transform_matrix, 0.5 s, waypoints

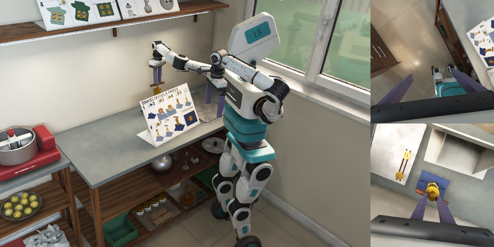R 400 -632 245, 0 -1 -100, 80 60 0, 33. L 333 167 452, 0 0 -100, 0 -100 0, 128. Base. Camera 956 1436 1222, -30 -80 -52, -94 33 5
right matrix: -0.598 0.801 0.002 0.400 0.801 0.598 -0.006 -0.632 -0.006 -0.002 -1.000 0.245; gripper: 0.033
left matrix: 1.000 0.001 -0.001 0.333 0.001 -1.000 -0.001 0.167 -0.001 0.001 -1.000 0.452; gripper: 0.128
base: 0.000 0.000 0.000

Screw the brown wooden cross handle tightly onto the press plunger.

right matrix: -0.920 0.391 0.005 0.400 0.391 0.920 -0.004 -0.633 -0.006 -0.002 -1.000 0.251
left matrix: 1.000 0.000 -0.001 0.333 0.000 -1.000 -0.001 0.168 -0.001 0.001 -1.000 0.452
